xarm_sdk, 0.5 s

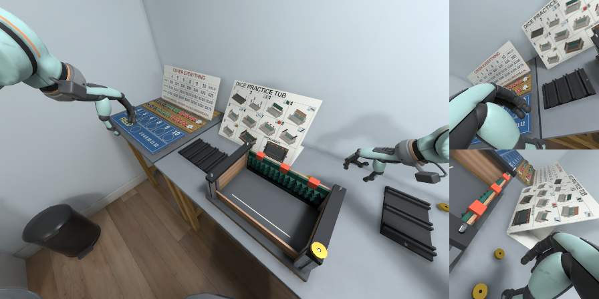R 535 -310 144, 0 0 -100, 74 67 0, 27, tips 13 12 104, 13 67 105, 5 37 62. L 429 331 322, 0 0 -100, -100 0 0, 40, tips 13 -13 105, 20 -65 106, 6 -66 106. Base. Camera 168 18 518, 72 17 -67, 20 -98 -3
right.set_servo_cartesian([534.8, -309.9, 143.6, -179.9, -0.3, 132.1])
right.set_gripper_position(290)
right.move_thumb(13.0, 11.8, 104.2)
right.move_index(12.7, 67.1, 105.4)
right.move_middle(5.5, 36.6, 62.4)
left.set_servo_cartesian([429.4, 331.1, 322.5, -180.0, -0.2, -90.1])
left.set_gripper_position(425)
left.move_thumb(12.8, -12.8, 104.8)
left.move_index(19.7, -65.4, 105.6)
left.move_middle(5.7, -66.1, 105.7)
base.move(0.0, 0.0, 0.0)

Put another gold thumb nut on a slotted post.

right.set_servo_cartesian([537.6, -309.6, 59.2, -179.8, 0.1, 132.6])
right.set_gripper_position(292)
right.move_thumb(13.1, 11.4, 104.3)
right.move_index(12.5, 66.5, 105.6)
right.move_middle(5.5, 36.8, 62.0)
left.set_servo_cartesian([429.8, 331.2, 322.2, -180.1, -0.2, -90.1])
left.set_gripper_position(428)
left.move_thumb(12.9, -12.6, 104.8)
left.move_index(19.7, -65.5, 105.5)
